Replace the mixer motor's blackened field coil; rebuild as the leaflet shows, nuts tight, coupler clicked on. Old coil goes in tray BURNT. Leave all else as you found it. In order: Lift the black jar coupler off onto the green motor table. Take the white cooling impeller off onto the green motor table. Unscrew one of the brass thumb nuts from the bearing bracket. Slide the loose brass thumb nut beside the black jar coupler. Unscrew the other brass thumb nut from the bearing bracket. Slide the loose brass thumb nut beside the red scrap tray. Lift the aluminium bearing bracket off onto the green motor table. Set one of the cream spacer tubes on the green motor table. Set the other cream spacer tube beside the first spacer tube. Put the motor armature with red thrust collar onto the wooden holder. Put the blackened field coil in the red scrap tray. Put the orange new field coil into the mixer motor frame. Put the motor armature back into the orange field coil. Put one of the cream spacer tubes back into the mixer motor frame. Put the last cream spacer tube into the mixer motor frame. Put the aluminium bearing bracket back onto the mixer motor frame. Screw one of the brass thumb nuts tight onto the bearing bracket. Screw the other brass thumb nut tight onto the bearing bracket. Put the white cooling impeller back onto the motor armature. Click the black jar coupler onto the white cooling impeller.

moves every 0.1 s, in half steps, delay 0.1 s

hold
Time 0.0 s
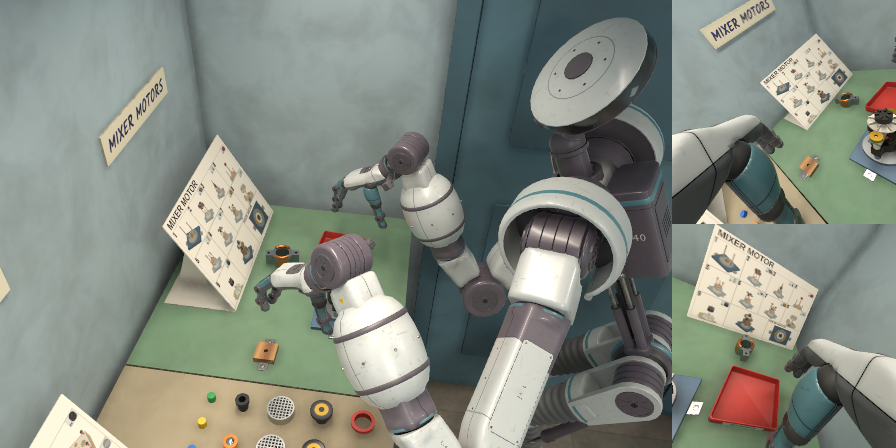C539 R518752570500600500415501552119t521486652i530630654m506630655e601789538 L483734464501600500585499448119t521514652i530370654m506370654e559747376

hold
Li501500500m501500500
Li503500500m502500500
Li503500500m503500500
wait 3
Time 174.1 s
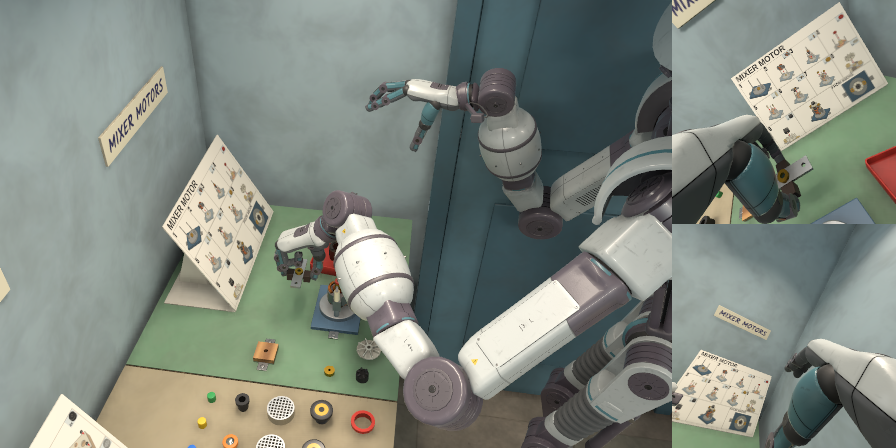C539 R537684572443582510425444536119t521486652i530630654m506630654e643753576 L485752518499600501599501485034t522480653i522407654m509445579e550723407

L595442495
L593466496
L570500497e509506490
L540524499
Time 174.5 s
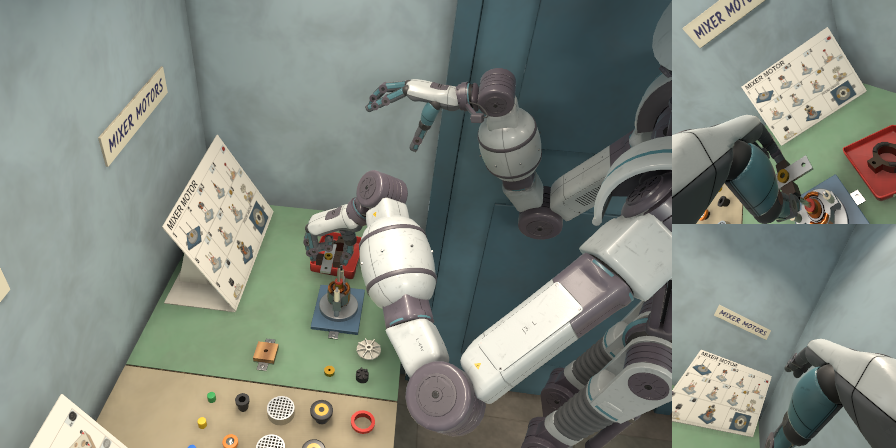C539 R537684572443582510425444536119t521486652i530630654m506630654e643753576 L503742518499600501599501485034t522480653i522407654m509445579e552723404

L515530498
L506524500
hold
hold
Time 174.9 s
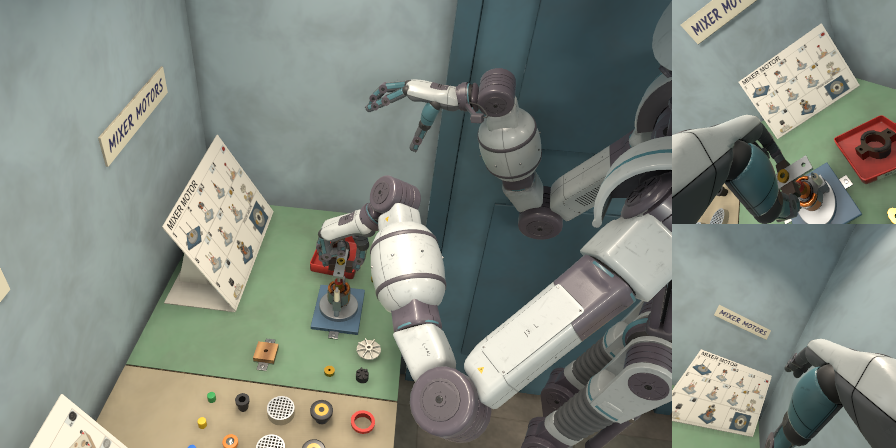C539 R537684572443582510425444536119t521486652i530630654m506630654e643752576 L507747517500600500599500485034t522480653i522407654m509445579e553725403

hold
hold
hold
hold
hold
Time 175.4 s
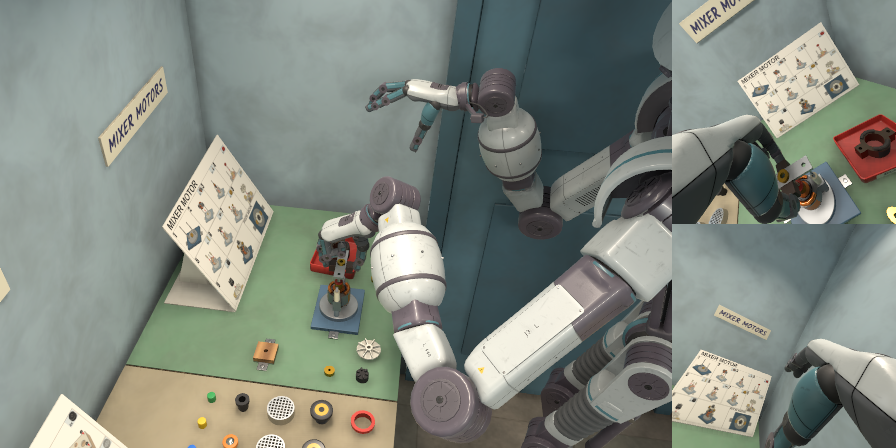C539 R537684572443582510425444536119t521486652i530630654m506630654e643752576 L507747517500600500599500485034t522480653i522407654m509445579e553725403

L498500499
L494502500501500498500
L491502502501502496500
L493502502
L496504499
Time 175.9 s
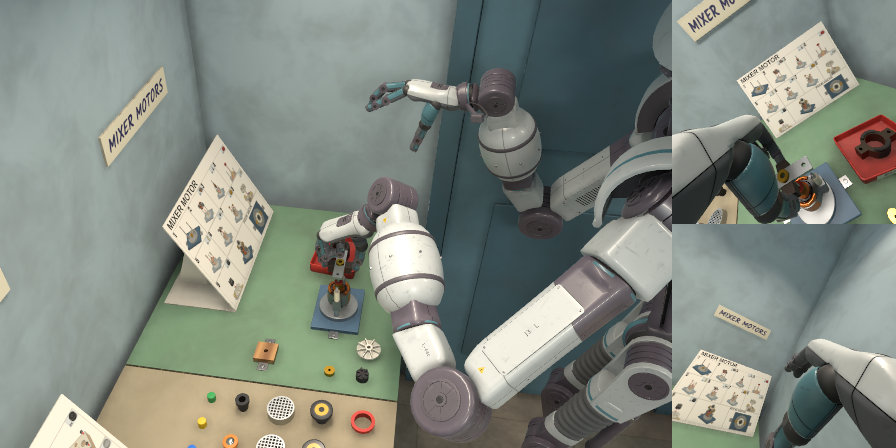C539 R537684572443582510425444536119t521486652i530630654m506630654e643752576 L506748518502600501599498484034t522480653i522407654m509445579e553724403

L500508500
L500510500
L500510500
L500510500
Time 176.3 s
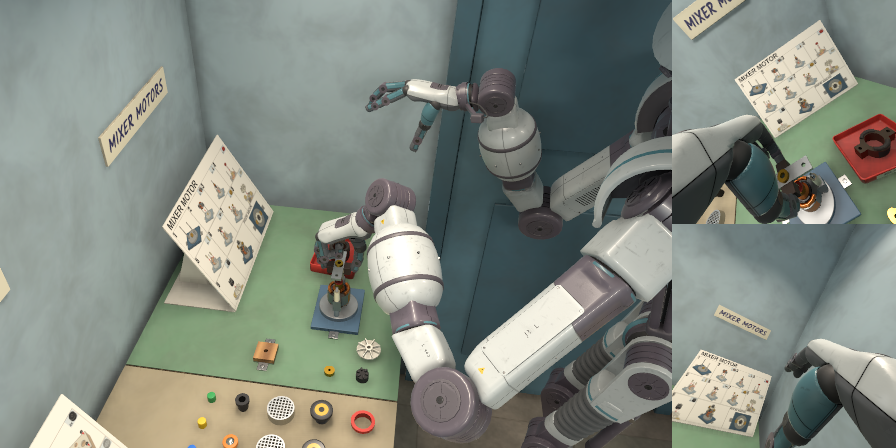C539 R537684572443582510425444536119t521486652i530630654m506630654e643752576 L505749518502600500599498484034t522480653i522407654m509445579e554725403

L500512500
L502512501
L502512499
L502510499
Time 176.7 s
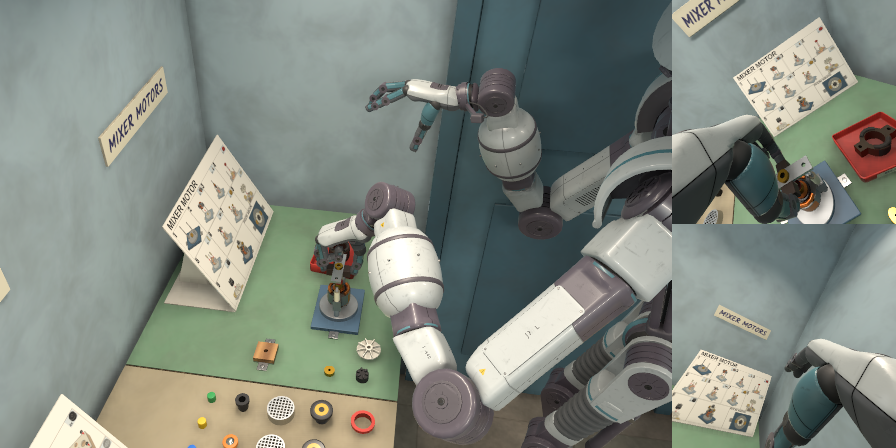C539 R537684572443582510425444536119t521486652i530630654m506630654e643752576 L506751518502600501599498484034t522480653i522407654m509445579e554726403

L501510498
L500510500
L500512500
L500512500
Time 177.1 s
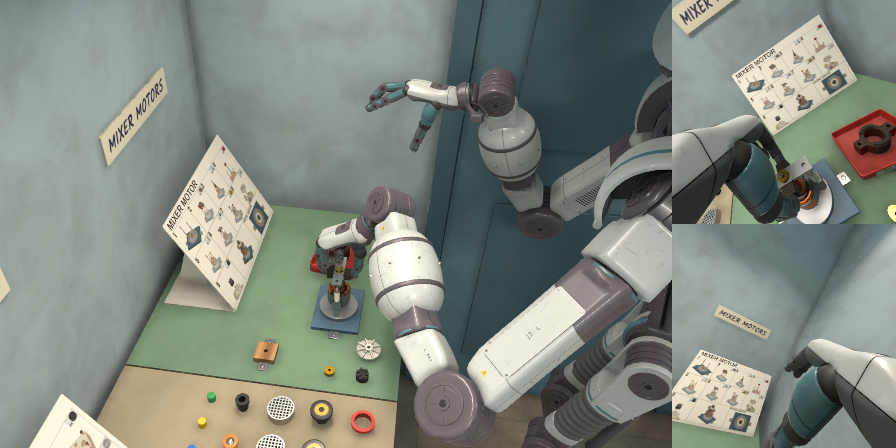C539 R537684572443582510425444536119t521486652i530630654m506630654e643752576 L506754517502600500599498484034t522480653i522407654m509445579e555726402

L500510500
L500510500
L500510500
L500512500
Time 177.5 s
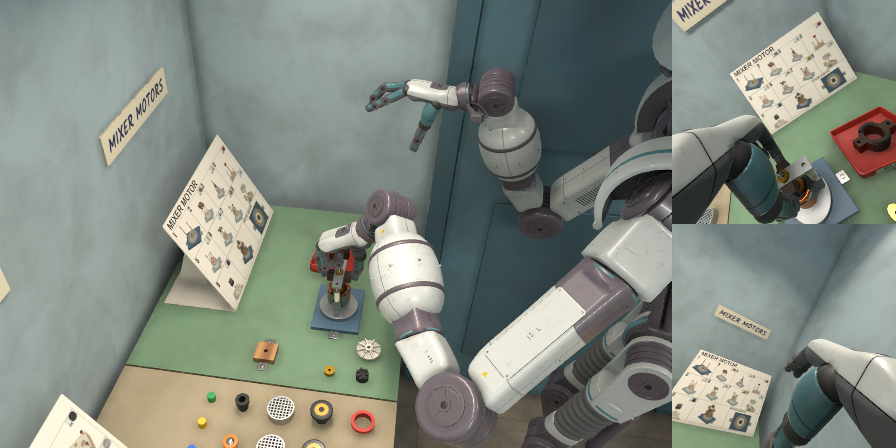C539 R537684572443582510425444536119t521486652i530630654m506630654e643752576 L506756517502600501599498484034t522480653i522407654m509445579e556727402

L500510500
L500512500
L500512500
L500512500
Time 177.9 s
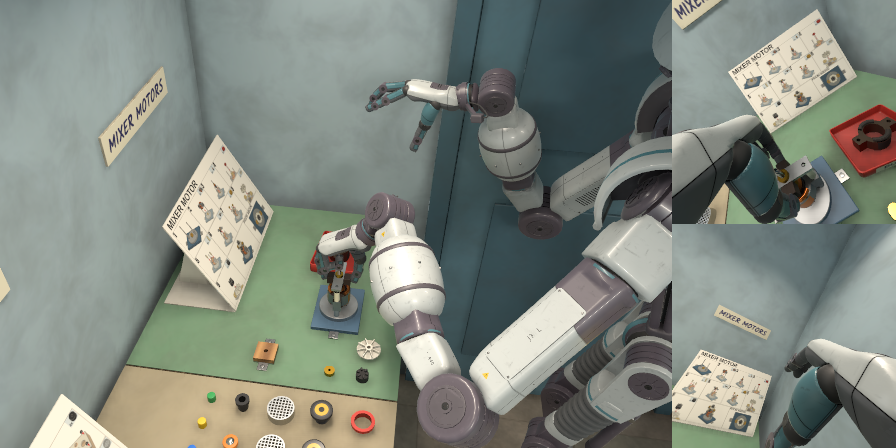C539 R537684572443582510425444536119t521486652i530630654m506630654e643752576 L506758517502600500599498484034t522480653i522407654m509445579e557728402

L500510500
L500508500
hold
hold
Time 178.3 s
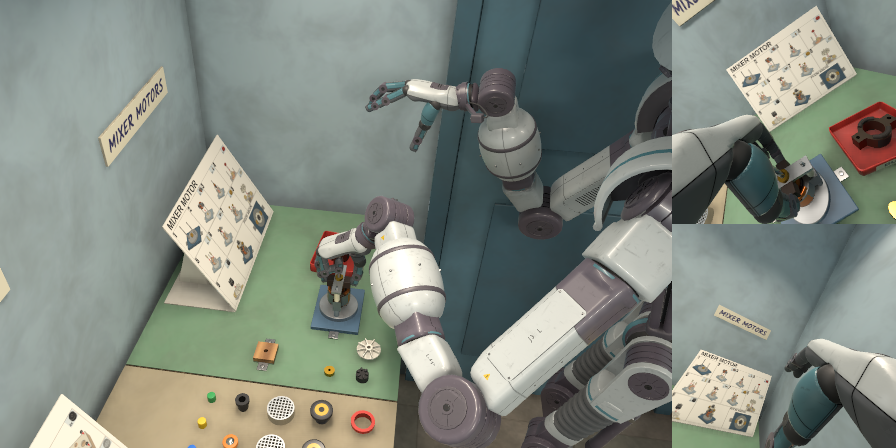C539 R537684572443582510425444536119t521486652i530630654m506630654e643752576 L506760517502600501599498484034t522480653i522407654m509445579e557728402

Lt500489499i501511499m500499500
Lt500495500i500505500
L500498500t500501500i500500499m500501500
Li500499500m500501500
hold
L500496500t500501500i500499500
